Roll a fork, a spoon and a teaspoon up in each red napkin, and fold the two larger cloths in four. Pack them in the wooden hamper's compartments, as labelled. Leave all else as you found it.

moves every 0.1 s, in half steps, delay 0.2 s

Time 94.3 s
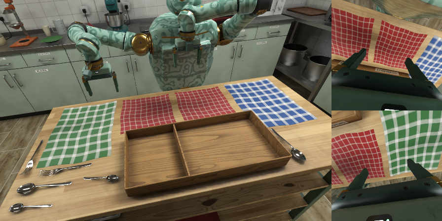C539 R422608422499600500402499481110e387555485 L521596458500600499598500520110e593531456

hold
L510500497
L527500490500500500493
R502498501 L547500480
L564500472500500500492
L576502466
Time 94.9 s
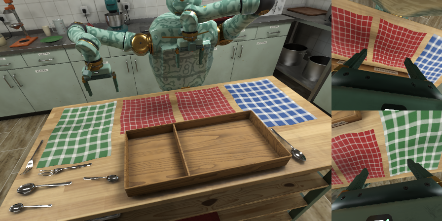C539 R421608422499600500402499481110e387555485 L525596456500600499598500519103e596531457

L582506461500500500495
L585508458
L586508456501500498494
L583510456e565540520
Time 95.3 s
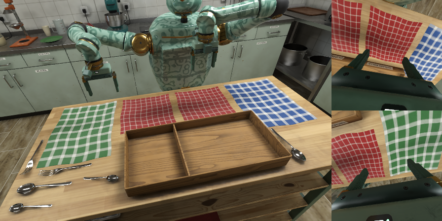C539 R422608422499600500402499481110e387555485 L542597448499600499598501519092e612536459

L580512454498500499494
L577514452
L574514452498500499494
L571516453
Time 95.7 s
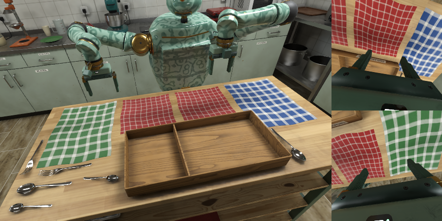C539 R422608422499600500402499481110e387555485 L560600438499600499598501519080e627545464

L569518451501500498495
L565518451
L562520448498500499494
L559522449
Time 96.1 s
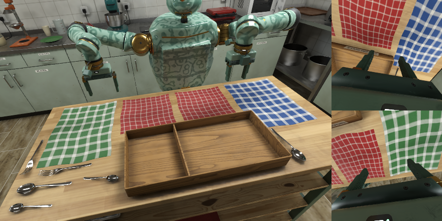C539 R422608422499600500402499481110e387555485 L576603427500600500598500519069e635552468

L559522449498500499494
L555522448
L550522447500500500495
L547524445
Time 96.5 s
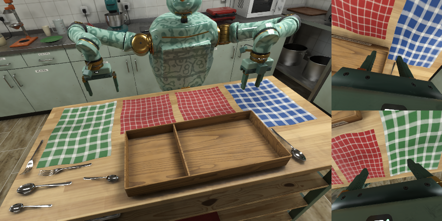C539 R422608422499600500402499481110e387555485 L589608416500600500598500519057e639559469

L543526444498500499495
L540526445
L538528444497500500497
L537536442
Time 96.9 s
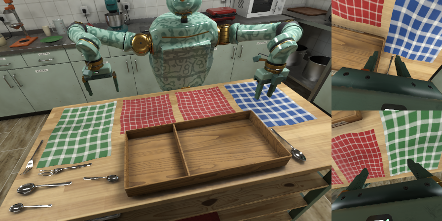C539 R422608422499600500402499481110e387555485 L600614404500600501598500519047e638564466

L535544441498500499496
L530550441
L529556439497500500497
L527556443
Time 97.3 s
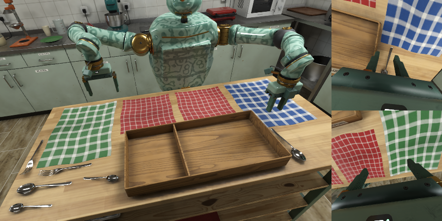C539 R422608422499600500402499481110e387555485 L609623392500600501598500519040e634571461

L521554446
L516546454497500498500
L510534465
L505518479
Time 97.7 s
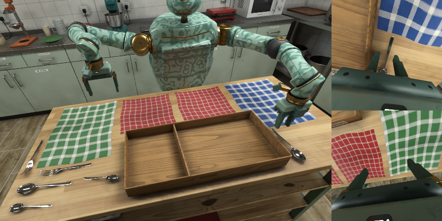C539 R422608422499600500402499481110e387555485 L614636380499600501598500519037e625579453

L499506492
hold
hold
L500498500
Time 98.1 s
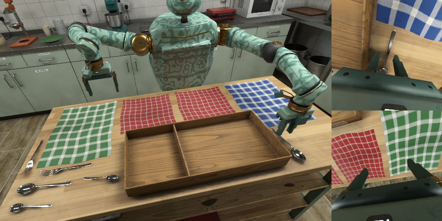C539 R422608422499600500402499481110e387555485 L615639377500600500598500519037e619582449

hold
L500502500
L503516500
L504532501
L507538500
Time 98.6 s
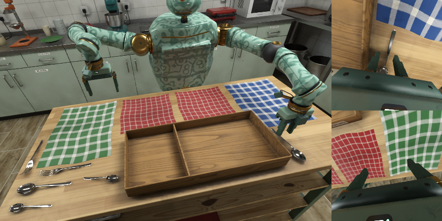C539 R422608422499600500402499481110e387555485 L616640377500600500598500519037e620582449

L506534502
L503518502
L502504501
hold
